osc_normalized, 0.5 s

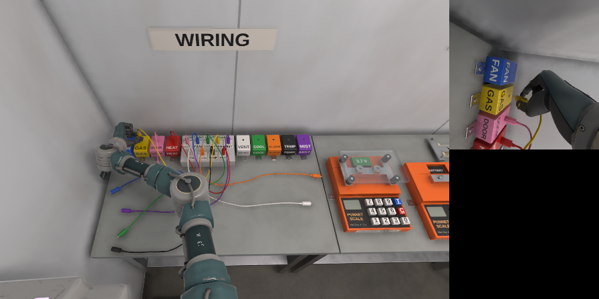R 717 142 83, 56 -55 -62, 71 71 0, 3, tips 17 33 124, 16 57 126, 7 45 63, -10 43 56, -22 42 51. Base. Camera 114 -176 910, 54 -2 -84, -2 -100 1

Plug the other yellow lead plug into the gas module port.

[-0.004, -0.002, -0.077, -0.026, 0.008, 0.001, 0.99, 0.000, 0.000, 0.000, 0.000, 0.000, 0.000, 0.000, 0.000, 0.000, 0.000, 0.000, 0.000, 0.000, 0.000, 0.000, 0.000, 0.000, 0.000]
